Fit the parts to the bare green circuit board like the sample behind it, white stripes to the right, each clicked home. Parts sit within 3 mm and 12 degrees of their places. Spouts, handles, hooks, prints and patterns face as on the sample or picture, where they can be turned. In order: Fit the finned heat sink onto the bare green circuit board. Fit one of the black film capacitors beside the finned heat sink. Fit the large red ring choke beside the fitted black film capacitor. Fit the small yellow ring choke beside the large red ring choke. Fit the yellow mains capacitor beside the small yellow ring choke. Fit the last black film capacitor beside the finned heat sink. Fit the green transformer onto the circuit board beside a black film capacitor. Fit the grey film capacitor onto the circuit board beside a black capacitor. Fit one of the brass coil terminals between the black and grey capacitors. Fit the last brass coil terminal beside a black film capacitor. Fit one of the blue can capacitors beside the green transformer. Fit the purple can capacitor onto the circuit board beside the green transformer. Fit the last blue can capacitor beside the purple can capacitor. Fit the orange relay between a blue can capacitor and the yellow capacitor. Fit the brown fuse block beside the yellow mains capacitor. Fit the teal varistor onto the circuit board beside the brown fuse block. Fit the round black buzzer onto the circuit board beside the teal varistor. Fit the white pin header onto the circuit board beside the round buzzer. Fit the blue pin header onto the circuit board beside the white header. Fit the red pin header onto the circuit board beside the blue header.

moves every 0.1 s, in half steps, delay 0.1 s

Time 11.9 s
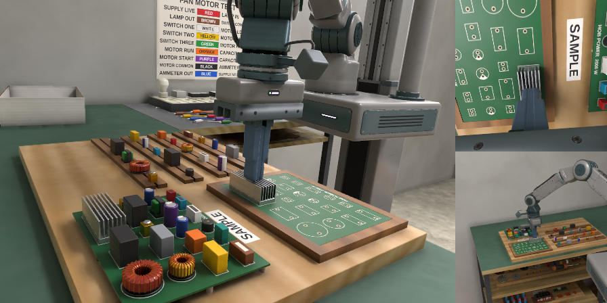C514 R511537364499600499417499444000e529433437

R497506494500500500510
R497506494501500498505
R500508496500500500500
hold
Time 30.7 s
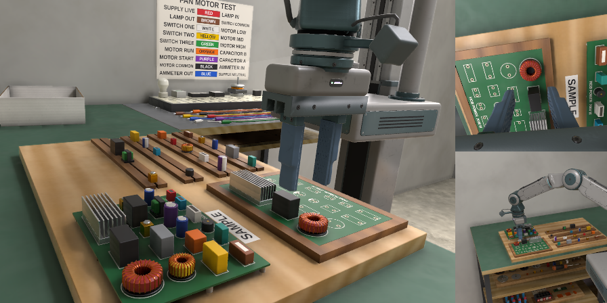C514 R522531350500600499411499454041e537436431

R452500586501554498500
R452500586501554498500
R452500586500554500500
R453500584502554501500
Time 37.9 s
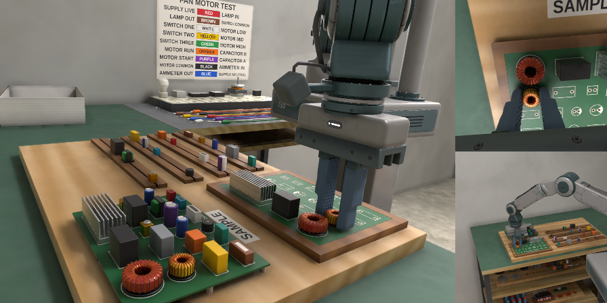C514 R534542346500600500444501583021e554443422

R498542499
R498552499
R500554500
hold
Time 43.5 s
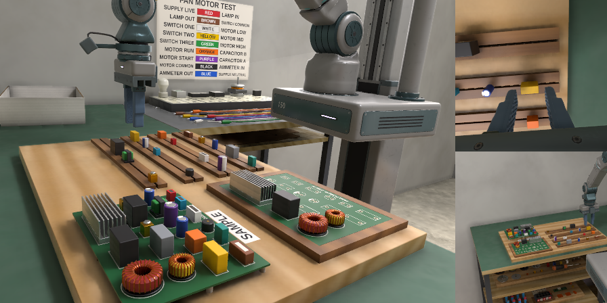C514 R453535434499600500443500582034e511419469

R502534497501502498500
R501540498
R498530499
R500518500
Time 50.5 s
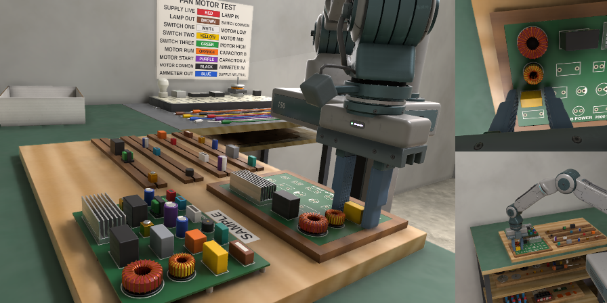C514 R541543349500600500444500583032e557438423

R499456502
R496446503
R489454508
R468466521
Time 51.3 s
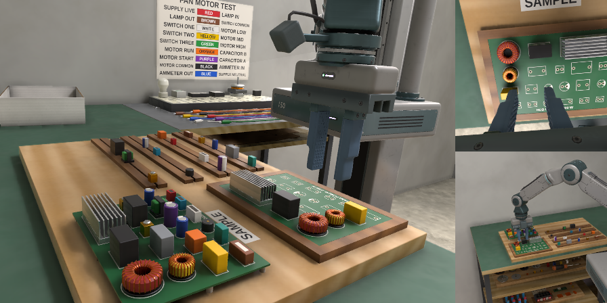C514 R529530357500600500444500583032e550427432

R409498561
R409500561
R407500560
R407500560
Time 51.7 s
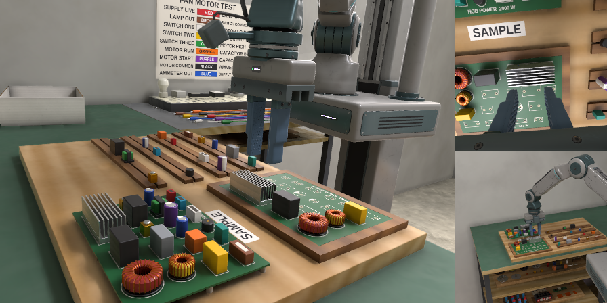C514 R510530370500600500444500583039e540424438

R410500559
R410500559
R410500559
R410500559
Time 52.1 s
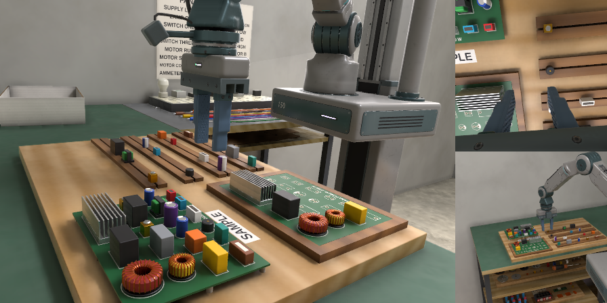C514 R491530382500600500444500583040e530423444

R410500559
R410500559
R410500559
R411502558
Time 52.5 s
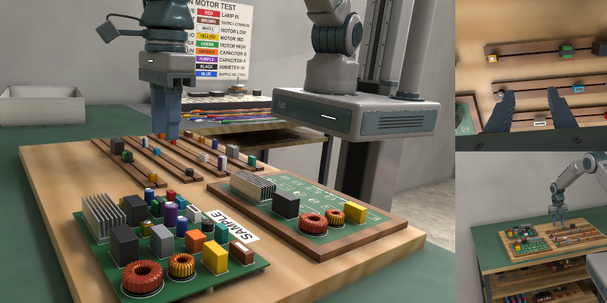C514 R472530394500600500444500583040e521425451

R414504555
R427508549
R442514539
R461522524
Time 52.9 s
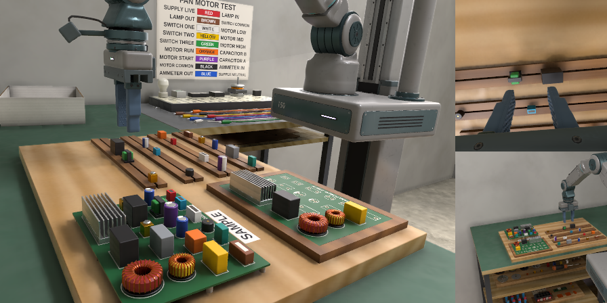C514 R455532405500600500444500583040e512429456

R479524513
R493516505
hold
hold
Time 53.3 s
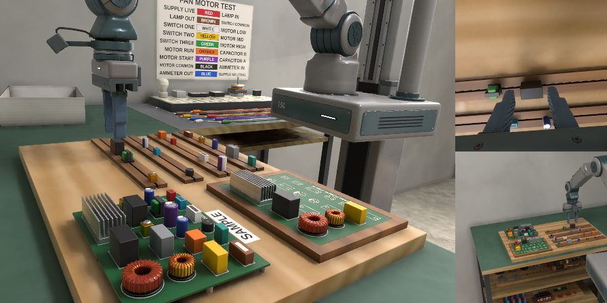C514 R451535408500600500444500583040e510431456

hold
hold
R503516504500498500500
R504532505
R503538504
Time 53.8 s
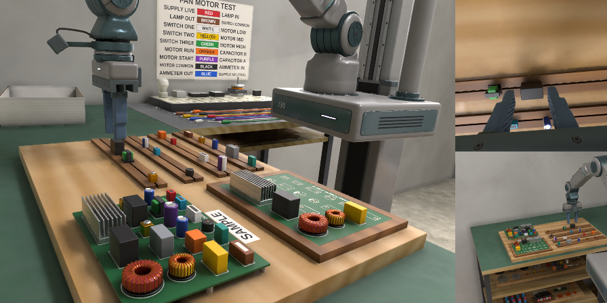C514 R452537408500600500443500582040e510432456

R502530501
R500516500
hold
hold
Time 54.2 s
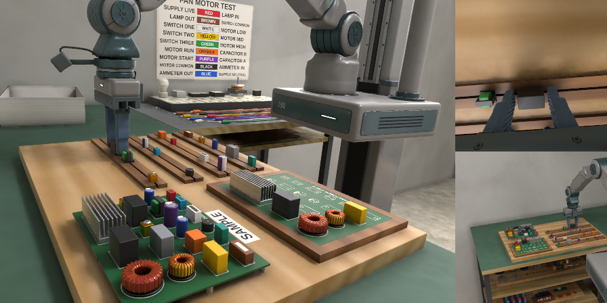C514 R452543408500600500443500582040e509435455

R500500500500500500460
hold
hold
hold
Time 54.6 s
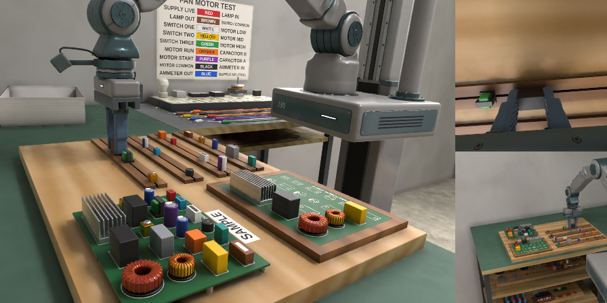C514 R452543408500600500443500582029e509435455

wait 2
R500478500
R503456499
R512442495
R526448487
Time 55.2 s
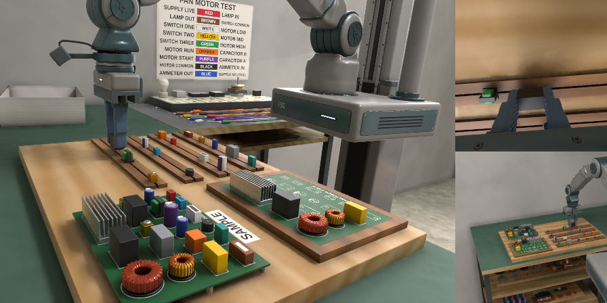C514 R452537408500600500443500582029e511430456

R551464471
R574480457
R589492447
R595498445
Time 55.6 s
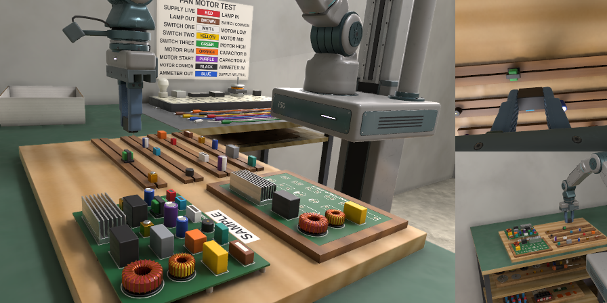C514 R464530401500600500443500582029e519424453

R595500445
R595500445
R595500445
R595500445
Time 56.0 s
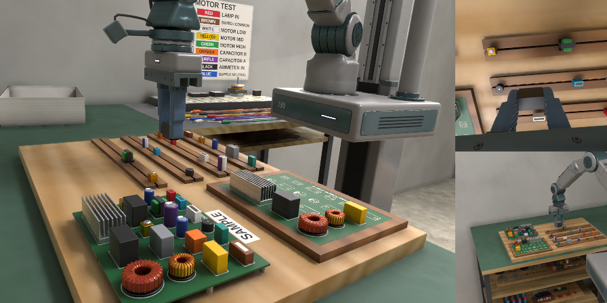C514 R484530390500600500443500582029e529421447

R595500445500502500500
R593500444
R588502449
R581504454
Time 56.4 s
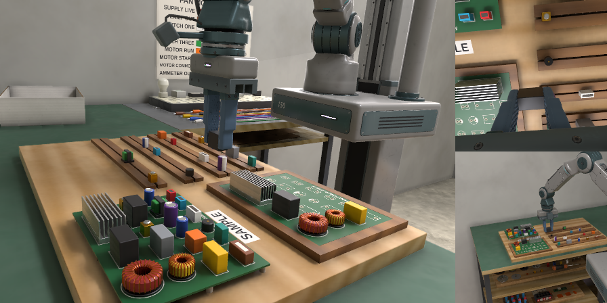C514 R503530378500600500444500583029e539421441

R567508462
R552510469
R534514480
R521514487
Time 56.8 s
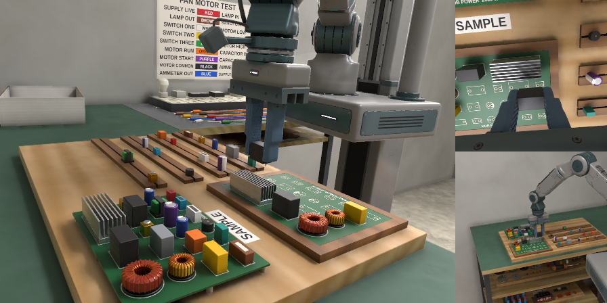C514 R516532371500600500444500583029e545423437

R510510494
hold
hold
hold
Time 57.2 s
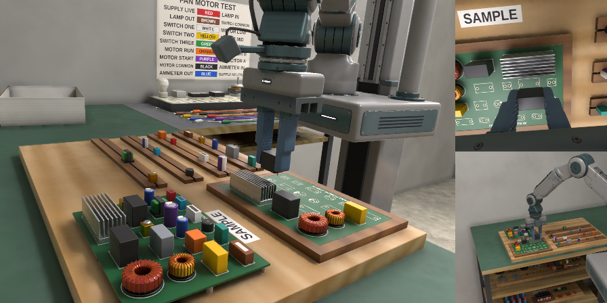C514 R518534369500600500444500583029e545423436

R500510500
R501522498
R501528498
R502526497
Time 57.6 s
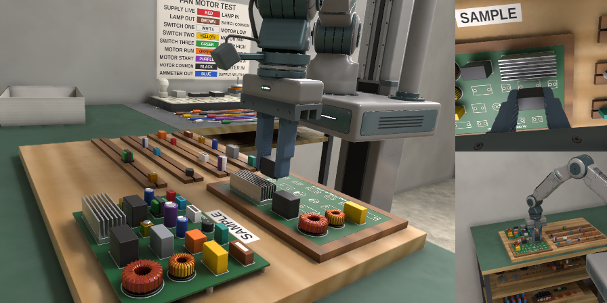C514 R518538369500600500444500583029e545426435

R501520498
R500518500
R500514500
R500510500
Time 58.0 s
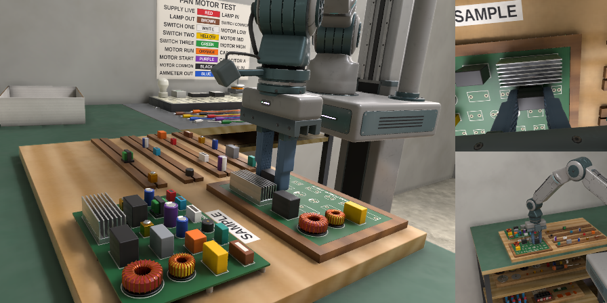C514 R518542369500600500444500583029e544428433

hold
hold
R500514500
R500524500
R500534500
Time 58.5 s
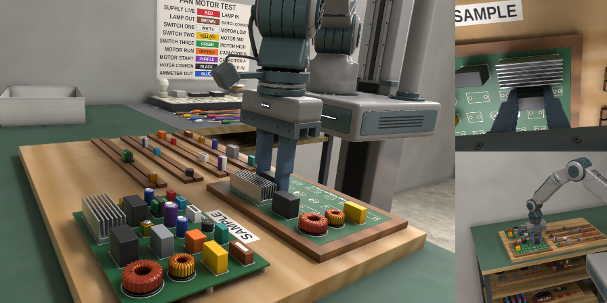C514 R518542369500600500444500583029e544428433

R500540500
R500542500
hold
hold
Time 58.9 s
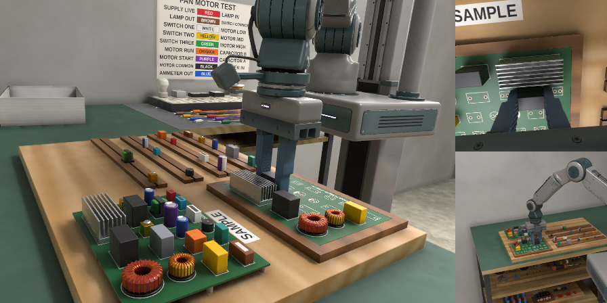C514 R519542369500600500444500583029e544429433

R500522500
R500504500500500500510
R500500500500500500509
hold
hold
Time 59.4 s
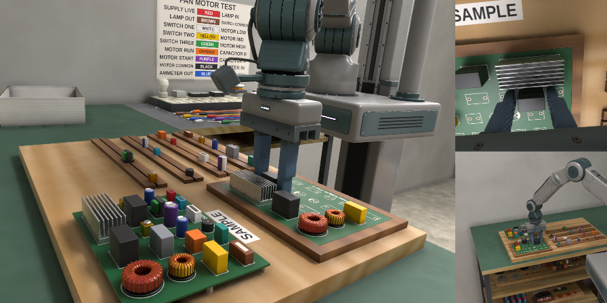C514 R519542369500600500444500583038e544428433

hold
hold
R499476502
R499456502
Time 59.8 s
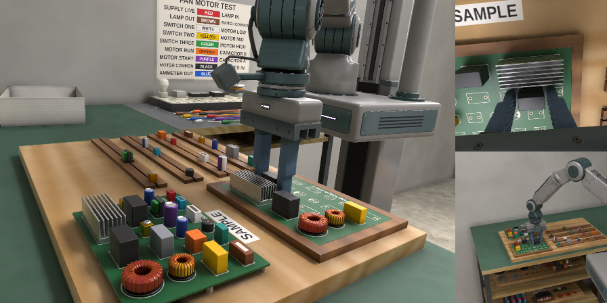C514 R519541369500600500444500583038e544427434

R496448503
R489456508
R463470516
R438482529
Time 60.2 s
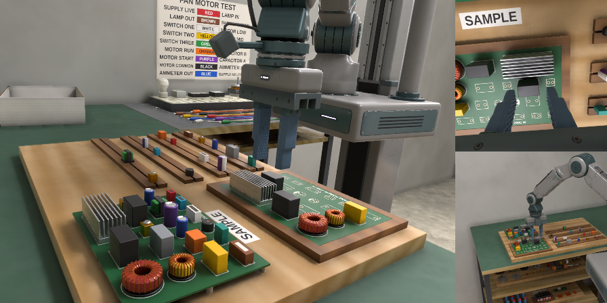C514 R515531370500600500444500583038e544422437

R414494539
R404498545500500500491
R399500546
R398500548
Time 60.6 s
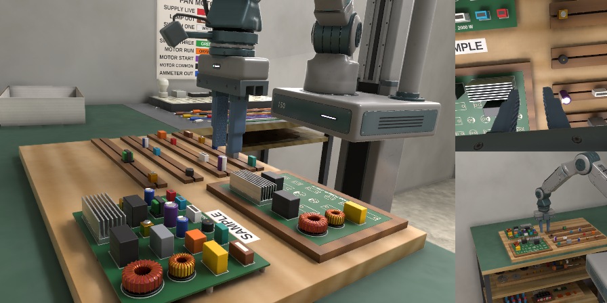C514 R496530379500600500444500583029e534422442

R398500548
R398500548
R399500545
R402504544
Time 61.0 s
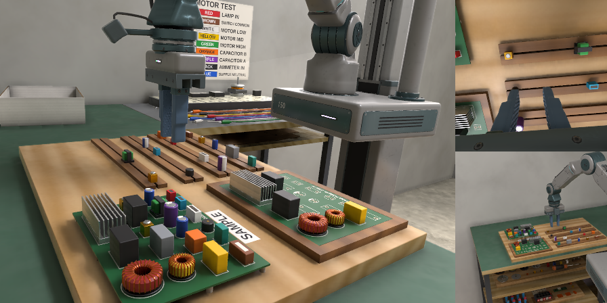C514 R475530389500600500444500583029e523426447

R415508537
R431516533
R457522520
R475524511
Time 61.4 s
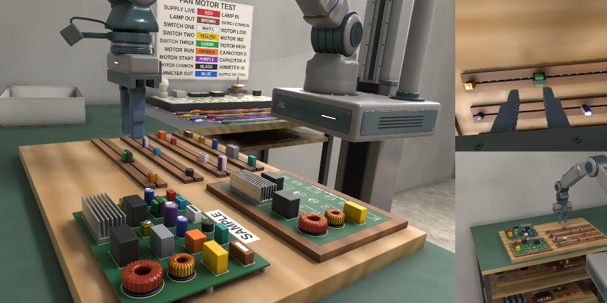C514 R461533396500600500444500583029e515431450

R491516504
hold
hold
hold
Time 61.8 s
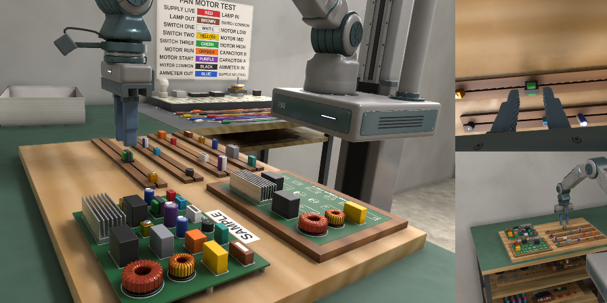C514 R459535396500600500444500583029e514433450

R502518501500498500500
R503536504
R503542504
R500532500
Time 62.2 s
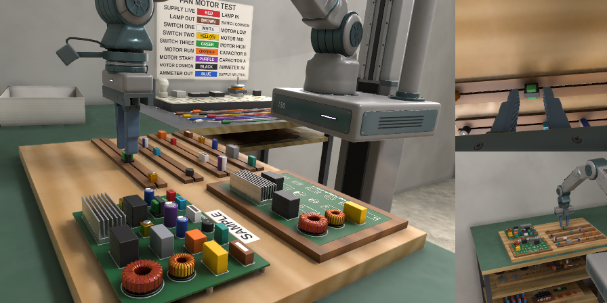C514 R460541397500600500443500582029e513435449

R500516500
R500504500
hold
R500500500500500500471
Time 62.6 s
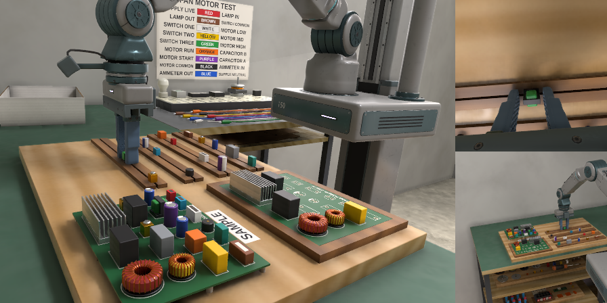C514 R460543397500600500443500582029e513436449

hold
hold
hold
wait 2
R502478501
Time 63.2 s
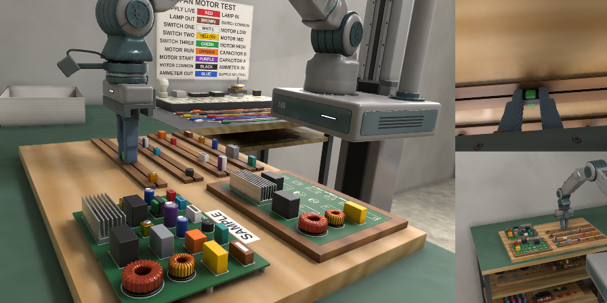C514 R460543397500600500443500582019e513436449

R504456500
R520440493
R543446485
R571462475
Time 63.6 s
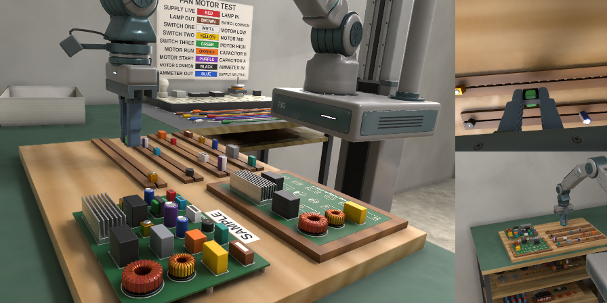C514 R464533395500600500443500582019e517429450

R590482470
R599494466
R602498465
R605500464
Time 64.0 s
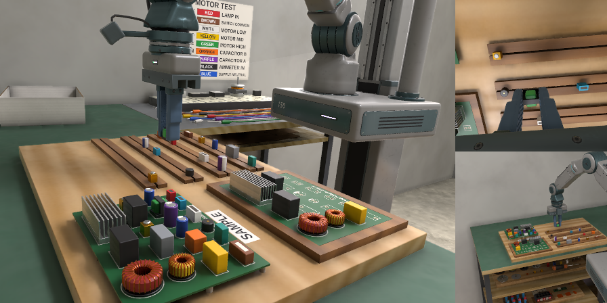C514 R483531388500600500443500582019e528422447

R605500464
R602500465
R599500466
R594502468
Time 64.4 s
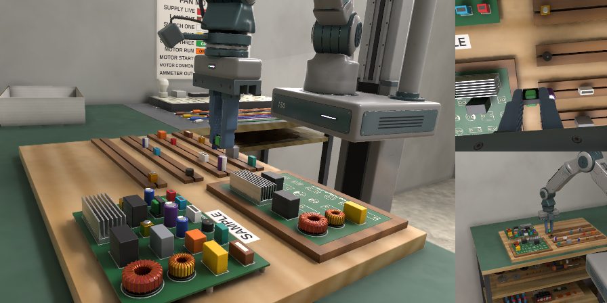C514 R505531381500600500443500582019e539419443

R586504470
R573508476
R557510479
R538514485
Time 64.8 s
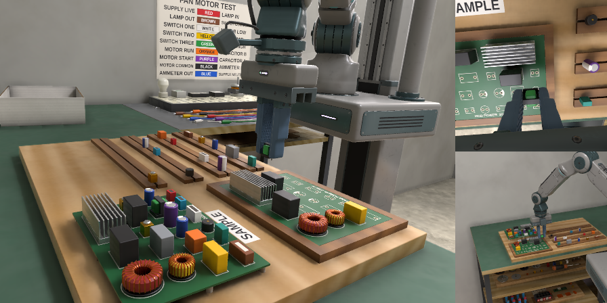C514 R520532376500600500443500582019e546418440

R523514492
R510510499
hold
R500500500
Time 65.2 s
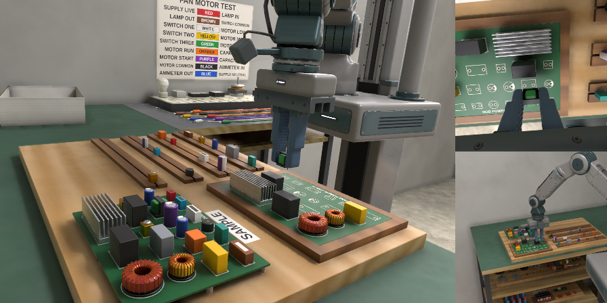C514 R524534374500600500443500582019e548419438

hold
R500502500
R502510501500502500500
R503520499
R504526497
R504524497
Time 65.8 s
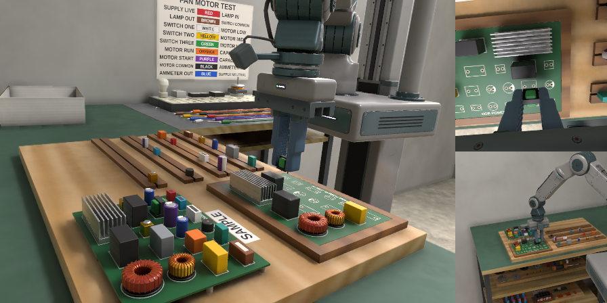C514 R524537374500600500444500583019e547421437

R503520499
R500518500
R500514500
R500510500
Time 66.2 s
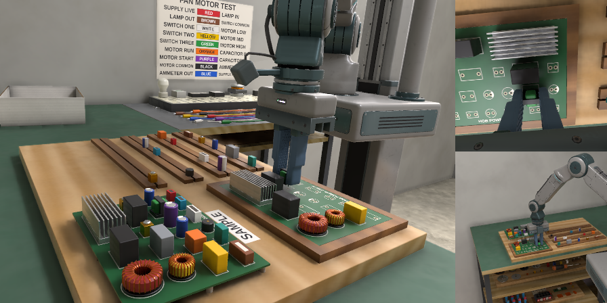C514 R524542374500600500444500583019e547423435

R500506500
hold
hold
R500512500
R500522500
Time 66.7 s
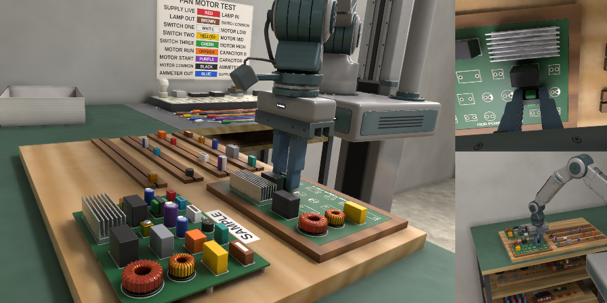C514 R524542374500600500444500583019e547424435

R500532500
R500538500
R500540500
hold
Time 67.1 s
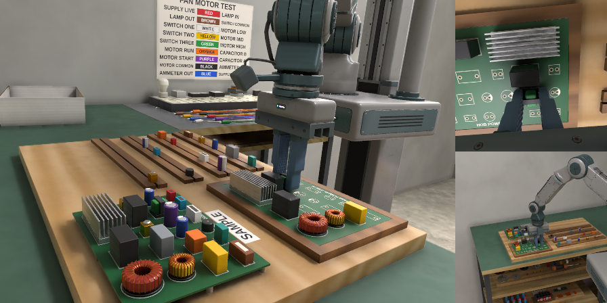C514 R524542374500600500444500583019e547424435

hold
R500520500
R500504500502500501510
R500500500502500501509
hold
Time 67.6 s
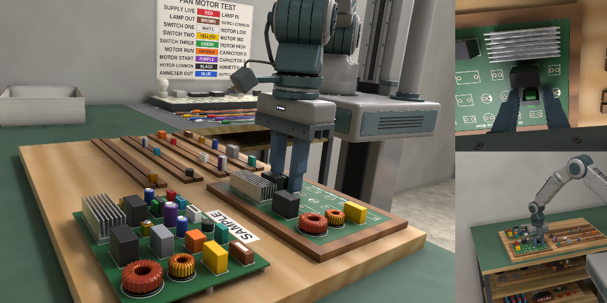C514 R524543374500600501444499583028e547424435

R499496502
hold
hold
R500476500
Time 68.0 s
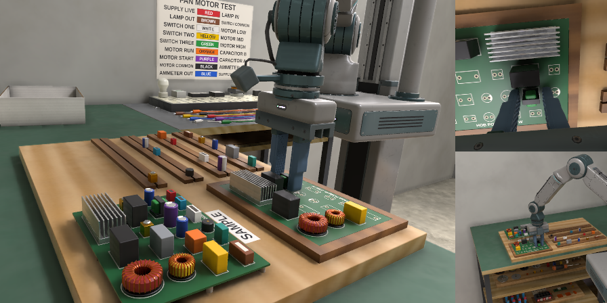C514 R524542374500600501444499583028e547424435

R500456500
R498446503
R495454513500496500500
R488468525500478500500
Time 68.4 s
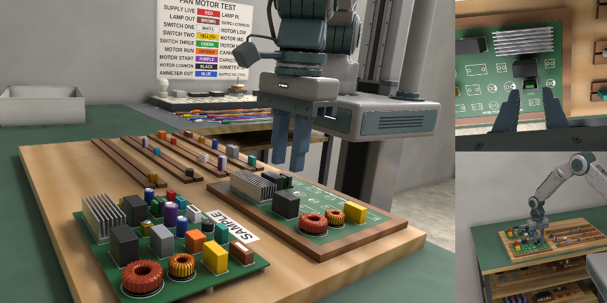C514 R524533375499600500443499582028e548418439

R483482539501460498500
R477492545501450498500
R477496545500446500496
R480500544500444500500
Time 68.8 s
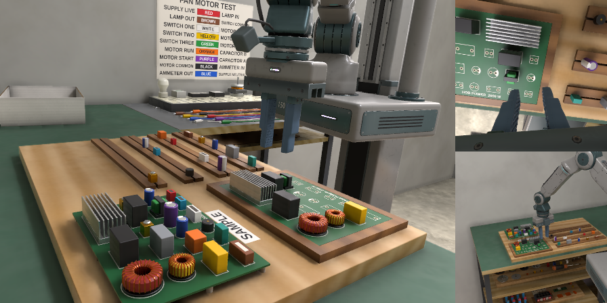C514 R520530383500600500420500560024e544413446

R480500544501444498500
R477500545501444498500
R477500545500444500500
R480500544500444500500
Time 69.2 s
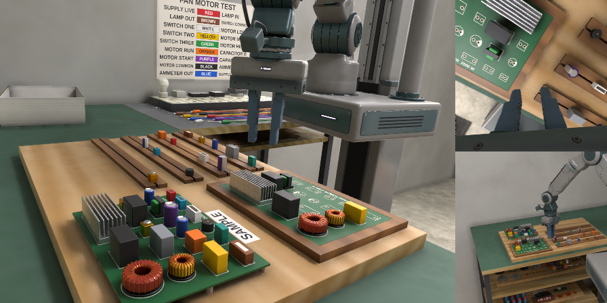C514 R515530392500600500403500523024e538410452

R480500544500444500500
R477500545501444498500
R477500545501446498500
R478502543500446500500
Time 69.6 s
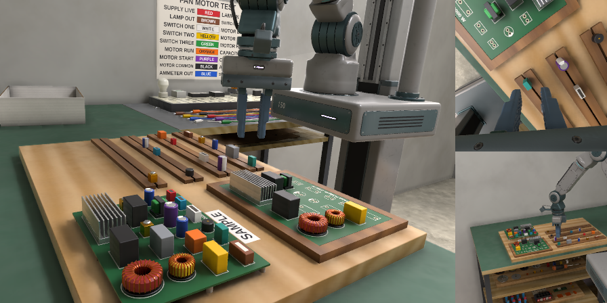C514 R511530401500600500401500484024e532408460

R480506544500444500500
R479510546500446500500
R478514543500452500500
R484520532500470500500
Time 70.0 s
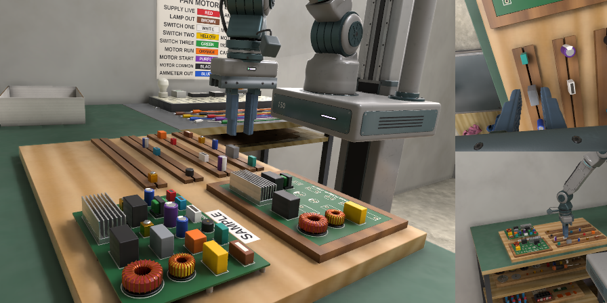C514 R506532410500600500415500448024e527407466

R491522520
R495516509
hold
hold
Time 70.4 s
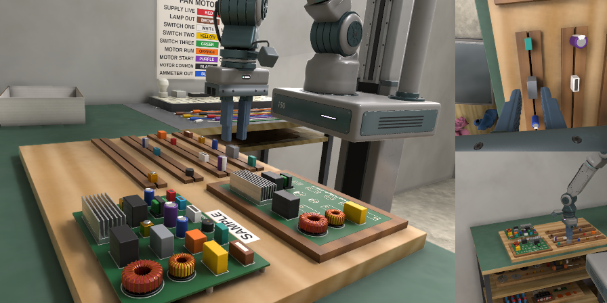C514 R505535413500600500417500444024e525409466

R500500500
R500504500
R498518499
R498534499
R499538497
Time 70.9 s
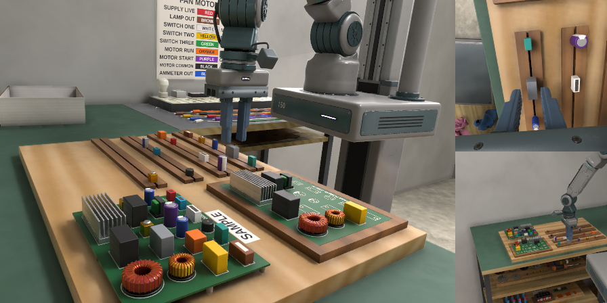C514 R505538413500600500417500444024e524411465

R500532500
R500516500
R500506500
hold
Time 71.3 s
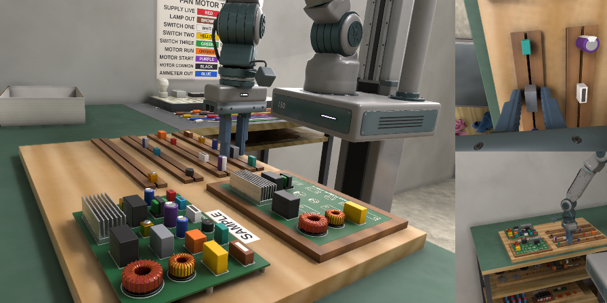C514 R505543413500600500417500444024e522413462

R500500500500500500476
hold
hold
hold
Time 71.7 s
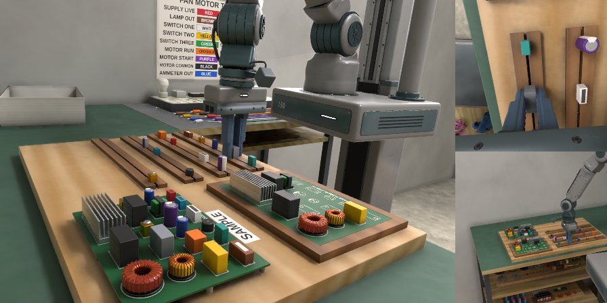C514 R505543413500600500417500444012e522413462

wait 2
R500476500
R503452495
R512440475
R520448452
